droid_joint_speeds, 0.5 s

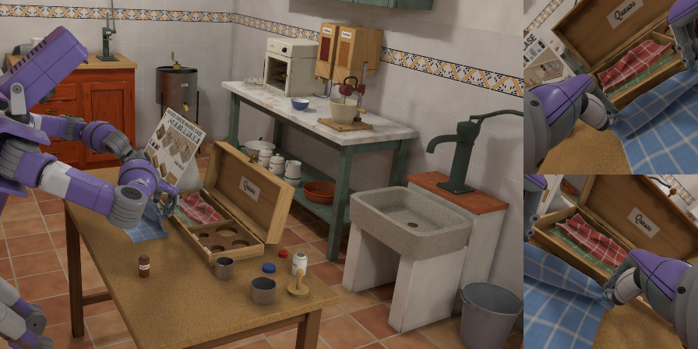R joints 93 39 -76 114 38 -83 70, 527 -82 78, -2 0 -100, 100 4 -2, 0, tips 17 35 124, 21 47 125, 4 44 124, -13 47 121. L joints 96 41 -78 118 39 -87 77, 513 94 84, -1 0 -100, -100 -4 1, 0, tips 16 -37 123, 21 -49 125, 6 -47 125, -13 -47 122. Torso joints 411. Base. Camera -63 -1680 877, 48 80 -35, 87 -49 8

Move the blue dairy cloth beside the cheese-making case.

[-0.10, 0.04, -0.09, 0.07, 0.02, 0.01, 0.05, 1.00, 0.000, 0.000, 0.000, 0.000, 0.000, 0.000, 0.000, 0.000, 0.000, 0.000, 0.000, 0.000, -0.16, 0.03, -0.06, 0.10, -0.02, -0.03, 0.11, 1.00, 0.000, 0.000, 0.000, 0.000, 0.000, 0.000, 0.000, 0.000, 0.000, 0.000, 0.000, 0.000, 0.003, 0.000, 0.000, 0.000]
